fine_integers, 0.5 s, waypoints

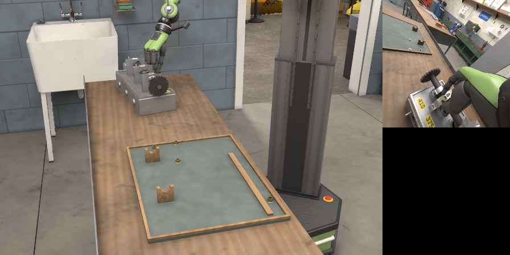R 418 -497 1019, 2 0 -100, 96 -27 2, 6, tips 8 32 124, 23 61 126, 7 45 69, -11 42 62. Base. Camera 1938 241 1562, -84 -33 -43, -36 93 -1
41801,-49681,101883,24943,18886,185,643,821,3151,12386,2274,6081,12562,685,4507,6908,-1072,4178,6165,0,0,0

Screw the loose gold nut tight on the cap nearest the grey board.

41819,-49676,101922,24947,18889,174,0,1228,4431,12287,2264,4781,12348,684,4429,6840,-1072,4177,6175,-12,0,3
